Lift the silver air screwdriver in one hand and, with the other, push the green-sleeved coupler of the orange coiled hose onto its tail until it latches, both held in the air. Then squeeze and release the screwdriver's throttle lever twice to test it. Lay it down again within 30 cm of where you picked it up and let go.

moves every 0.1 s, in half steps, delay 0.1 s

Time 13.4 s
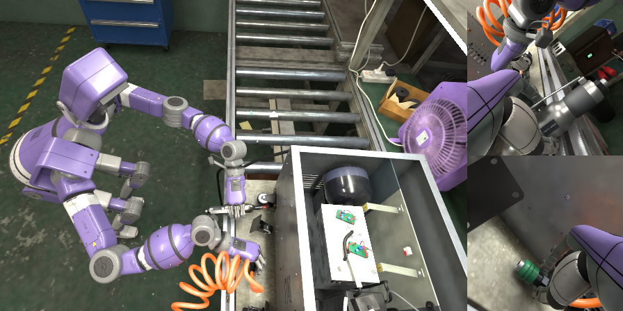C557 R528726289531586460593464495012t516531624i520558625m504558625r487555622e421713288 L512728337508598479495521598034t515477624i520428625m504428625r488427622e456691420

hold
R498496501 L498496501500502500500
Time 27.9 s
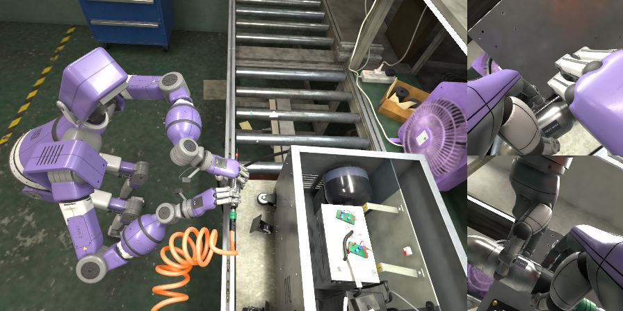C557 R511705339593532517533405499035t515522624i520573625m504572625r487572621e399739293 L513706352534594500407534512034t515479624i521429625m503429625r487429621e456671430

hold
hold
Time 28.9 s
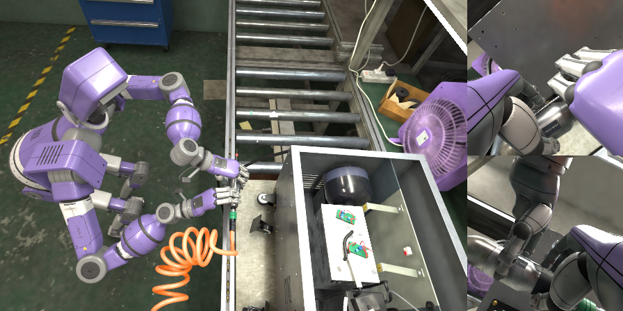C557 R511705339593532517533405499035t515522624i520573625m504572625r487572621e399739293 L513706352534594500407534512034t515479624i521429625m504429625r487429621e456671430

Rt504533489m501491498
hold
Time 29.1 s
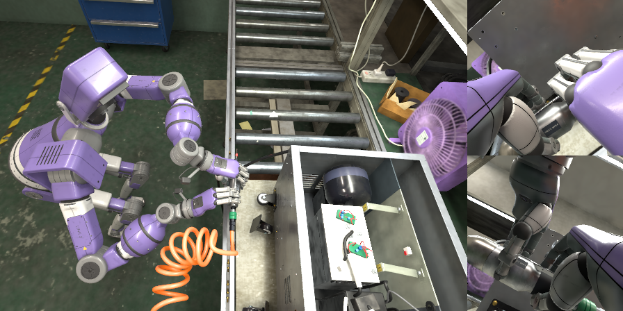C557 R511705339593532517533405499035t515522624i520573625m504572625r487572621e399739293 L513706352534594500407534512034t515479624i520429625m504429625r487429621e456671430

hold
hold
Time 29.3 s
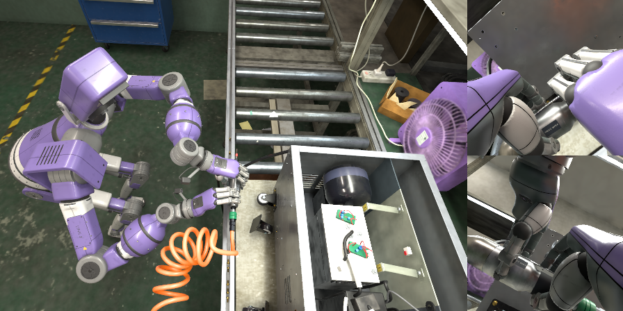C557 R511705339593532517533405499035t515522624i521573625m504572625r487572621e399739293 L513706352534594500407534512034t515479624i520429625m504429625r487429621e456671430

hold
hold
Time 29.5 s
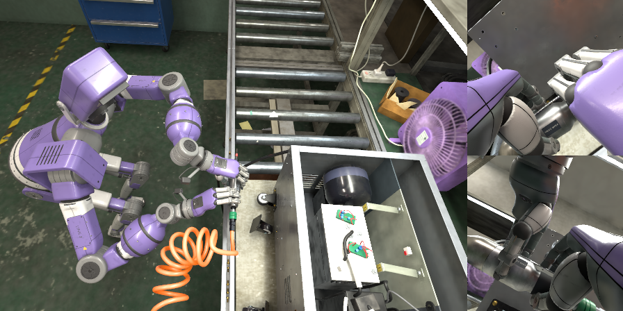C557 R511705339593532517533405499035t515522624i521573625m504572625r487572621e399739293 L513706352534594500407534512034t515479624i520429625m504429625r487429621e456671430

hold
hold
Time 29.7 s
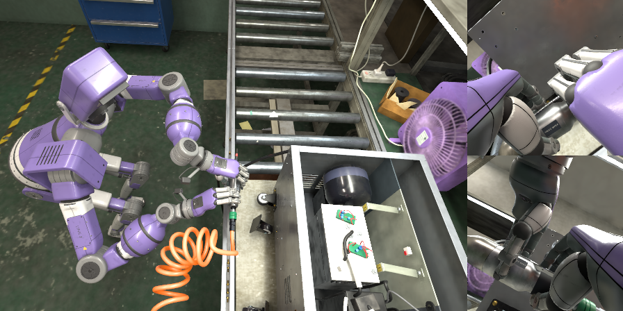C557 R511705339593532517533405499035t515522624i521573625m504572625r487572621e399739293 L513706352534594500407534512034t515479624i520429625m504429625r487429621e456671430

hold
hold
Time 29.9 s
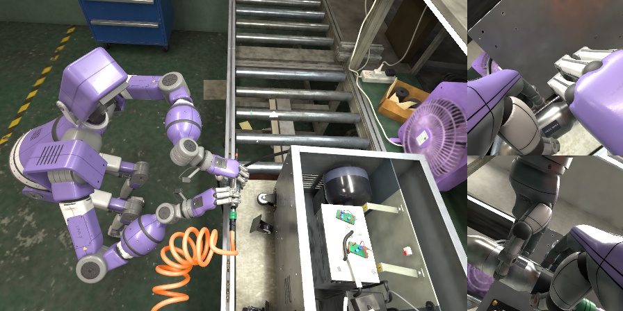C557 R511705339593532517533405499035t515522624i521573625m504572625r487572621e399739293 L513706352534594500407534512034t515479624i520429625m504429625r487429621e456671430

hold
hold
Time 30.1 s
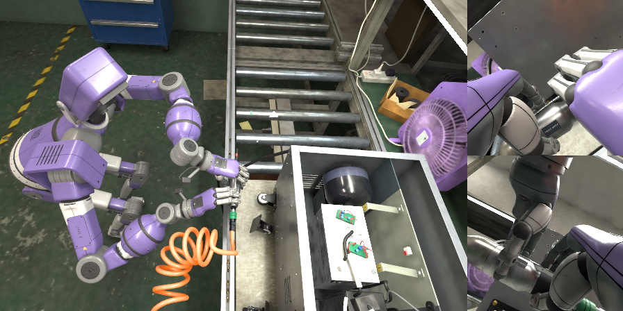C557 R511705339593532517533405499035t515522624i521573625m504572625r487572621e399739293 L513706352534594500407534512034t515479624i520429625m504429625r487429621e456671430

hold
hold
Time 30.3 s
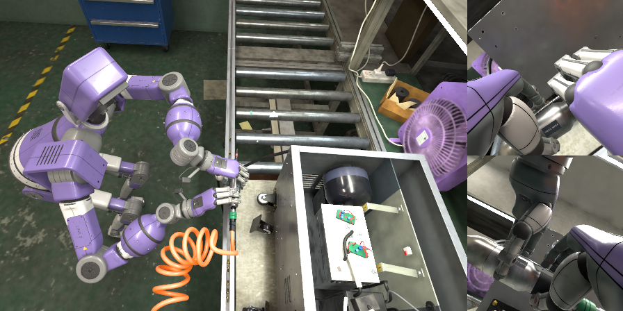C557 R511705339593532517533405499035t515522624i521573625m504572625r487572621e399739293 L513706352534594500407534512034t515479624i520429625m504429625r487429621e456671430

hold
hold
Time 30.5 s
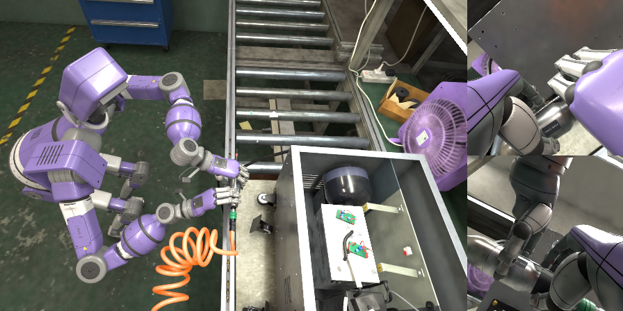C557 R511705339593532517533405499035t515522624i521573625m504572625r487572621e399739293 L513706352534594500407534512034t515479624i520429625m504429625r487429621e456671430

hold
hold
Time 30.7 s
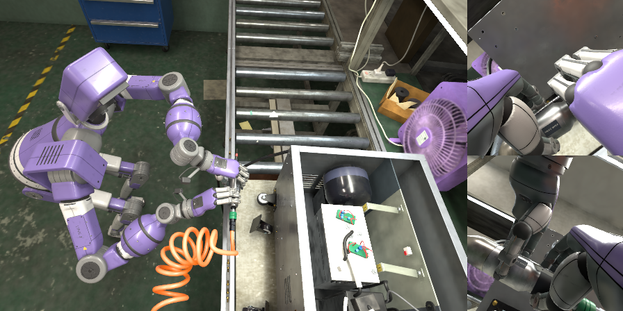C557 R511705339593532517533405499035t515522624i521573625m504572625r487572621e399739293 L513706352534594500407534512034t515479624i520429625m504429625r487429621e456671430

hold
hold
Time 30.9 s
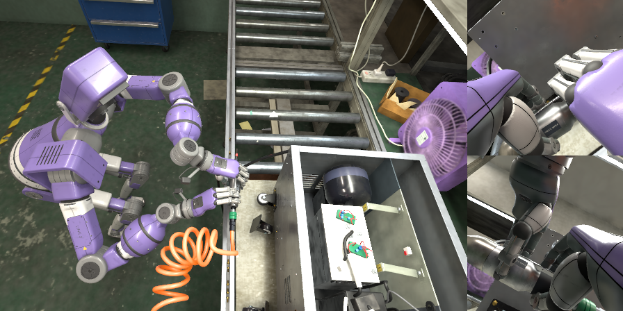C557 R511705339593532517533405499035t515522624i521573625m504572625r487572621e399739293 L513706352534594500407534512034t515479624i520429625m504429625r487429621e456671430

hold
hold
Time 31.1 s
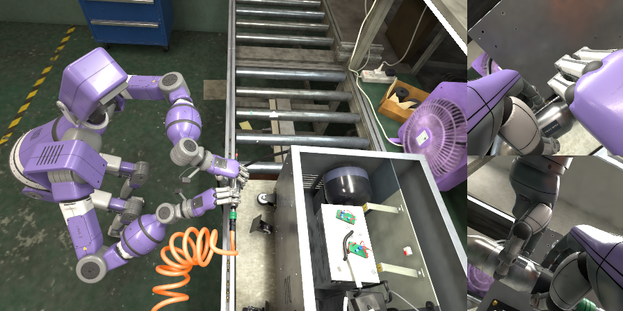C557 R511705339593532517533405499035t515522624i521573625m504572625r487572621e399739293 L513706352534594500407534512034t515479624i520429625m504429625r487429621e456671430

hold
hold
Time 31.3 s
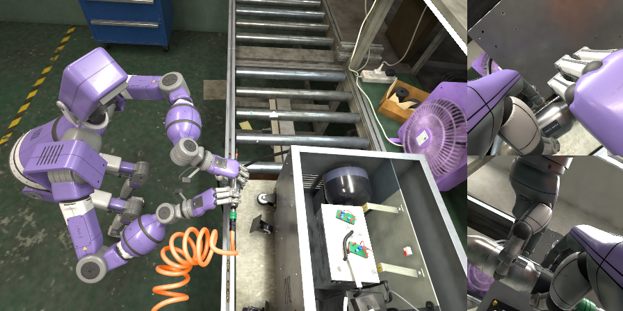C557 R511705339593532517533405499035t515522624i521573625m504572625r487572621e399739293 L513706352534594500407534512034t515479624i520429625m504429625r487429621e456671430

hold
hold
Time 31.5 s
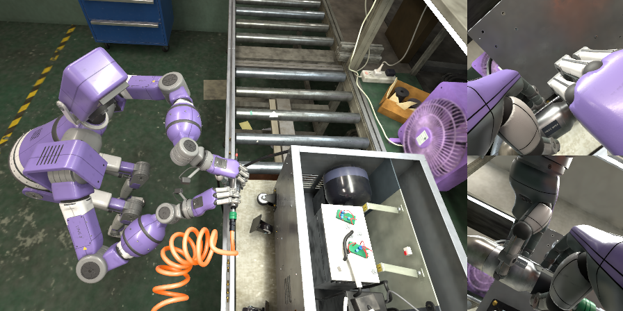C557 R511705339593532517533405499035t515522624i521573625m504572625r487572621e399739293 L513706352534594500407534512034t515479624i520429625m504429625r487429621e456671430

hold
hold
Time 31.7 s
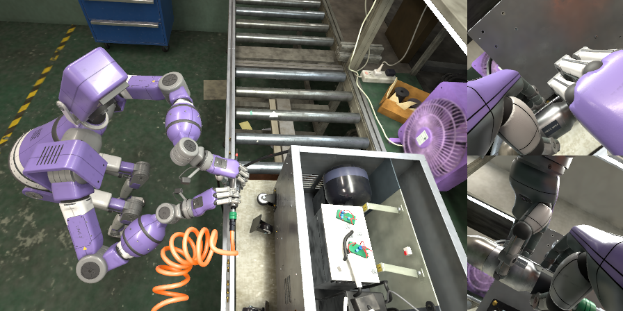C557 R511705339593532517533405499035t515522624i521573625m504572625r487572621e399739293 L513706352534594500407534512034t515479624i520429625m504429625r487429621e456671430

hold
hold
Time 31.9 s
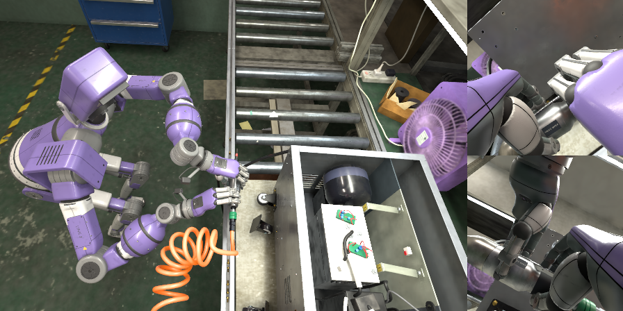C557 R511705339593532517533405499035t515522624i521573625m504572625r487572621e399739293 L513706352534594500407534512034t515479624i520429625m504429625r487429621e456671430

hold
hold
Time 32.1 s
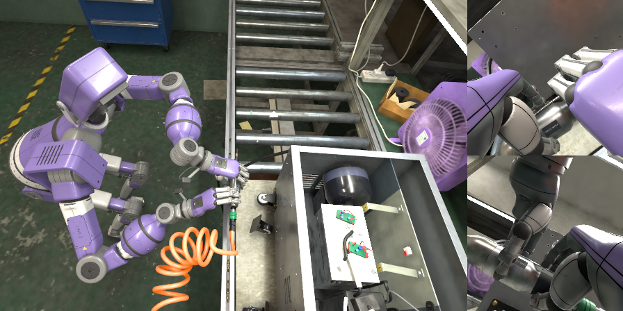C557 R511705339593532517533405499035t515522624i521573625m504572625r487572621e399739293 L513706352534594500407534512034t515479624i520429625m504429625r487429621e456671430

hold
hold
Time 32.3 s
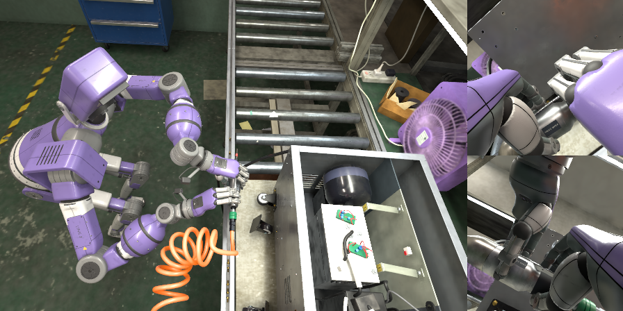C557 R511705339593532517533405499035t515522624i521573625m504572625r487572621e399739293 L513706352534594500407534512034t515479624i520429625m504429625r487429621e456671430

hold
hold
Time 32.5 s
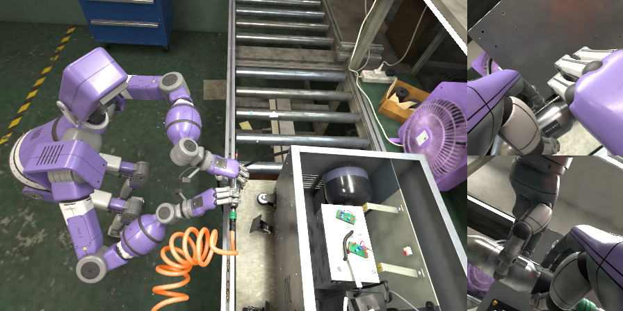C557 R511705339593532517533405499035t515522624i521573625m504572625r487572621e399739293 L513706352534594500407534512034t515479624i520429625m504429625r487429621e456671430

hold
hold
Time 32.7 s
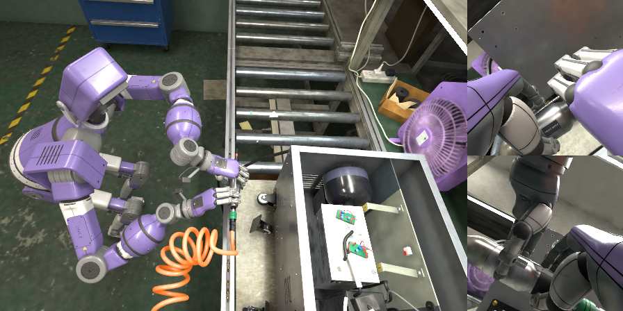C557 R511705339593532517533405499035t515522624i521573625m504572625r487572621e399739293 L513706352534594500407534512034t515479624i520429625m504429625r487429621e456671430

hold
hold
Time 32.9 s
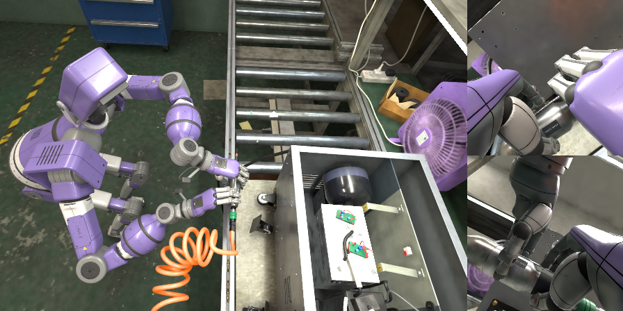C557 R511705339593532517533405499035t515522624i521573625m504572625r487572621e399739293 L513706352534594500407534512034t515479624i520429625m504429625r487429621e456671430

hold
hold
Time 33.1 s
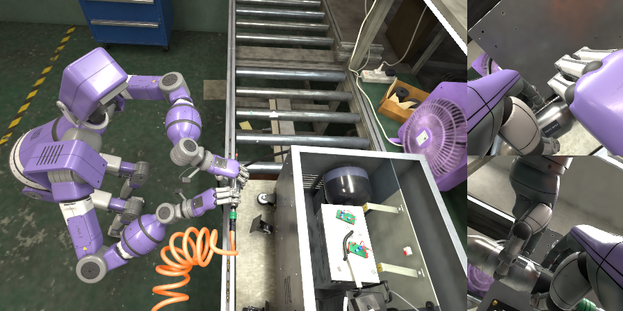C557 R511705339593532517533405499035t515522624i521573625m504572625r487572621e399739293 L513706352534594500407534512034t515479624i520429625m504429625r487429621e456671430

hold
Rt502517496i500491498m500495499r500497500
